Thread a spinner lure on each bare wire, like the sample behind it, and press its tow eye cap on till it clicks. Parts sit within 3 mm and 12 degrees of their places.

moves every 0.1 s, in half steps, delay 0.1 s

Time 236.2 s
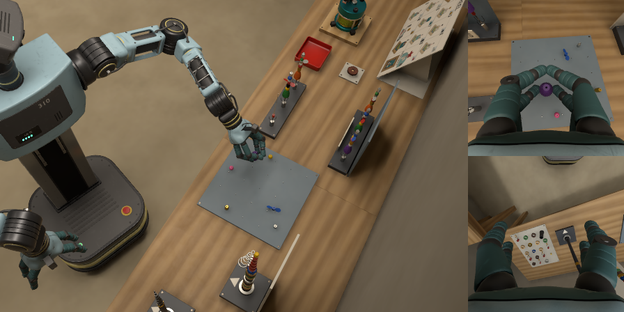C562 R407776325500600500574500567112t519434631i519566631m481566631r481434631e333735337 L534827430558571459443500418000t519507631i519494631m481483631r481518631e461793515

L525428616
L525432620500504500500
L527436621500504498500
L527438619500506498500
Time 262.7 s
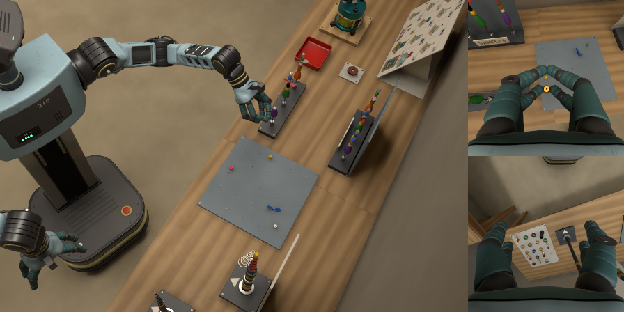C562 R407776325500600500574500567112t519434631i519566631m481566631r481434631e333735337 L538810455556571456438499421000t519508630i519495630m481488631r481514631e451810514

L545458600500502500500e518466511
L540468582e517468509
L528478556
L518486534
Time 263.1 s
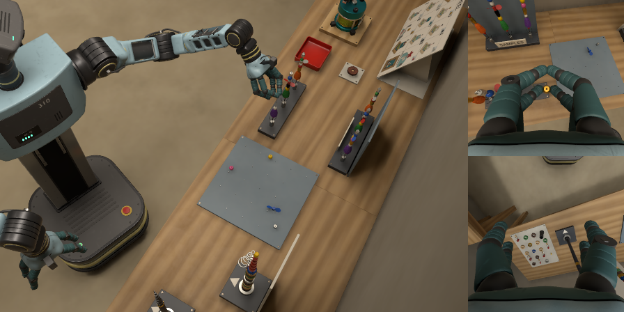C562 R407776325500600500574500567112t519434631i519566631m481566631r481434631e333735337 L547803473554571455437499423000t519508630i519495630m481488631r481514631e455804515

L509492516
hold
hold
hold
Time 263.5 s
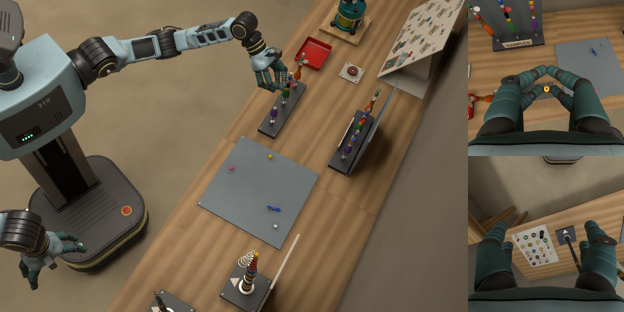C562 R407776325500600500574500567112t519434631i519566631m481566631r481434631e333735337 L549801476555571455437500422000t519508630i519495630m481488631r481514631e455803515

hold
hold
L496498499
hold
Li500503498
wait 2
L501498496i500503499
L505498493
L510500490
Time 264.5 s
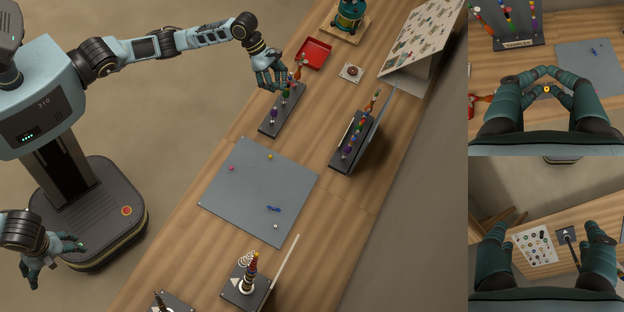C562 R407776325500600500574500567112t519434631i519566631m481566631r481434631e333735337 L549802476555571455437500422000t519508630i519494630m481488631r481514631e455803515

L512500490
L509502494
L505502495i500504498
L500504498
